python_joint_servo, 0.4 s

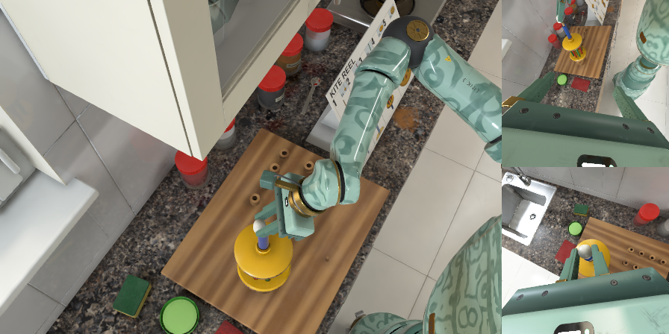R joints 112 39 -109 117 88 -76 -84, 500 -125 412, 58 12 -81, 20 -98 0, 24. L joints 71 70 -46 105 -84 100 -109, 403 261 511, 7 -74 -67, -88 27 -39, 110. Torso joints 529. Camera 441 228 1325, 10 -46 -88, -99 -14 -3
right.servo_j([1.956, 0.676, -1.900, 2.042, 1.529, -1.322, -1.468])
right.gripper.move(0.024)
left.servo_j([1.242, 1.227, -0.809, 1.832, -1.472, 1.744, -1.899])
left.gripper.move(0.110)
torso.move(0.529)

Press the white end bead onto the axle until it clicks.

right.servo_j([1.952, 0.684, -1.903, 2.053, 1.520, -1.322, -1.462])
right.gripper.move(0.014)
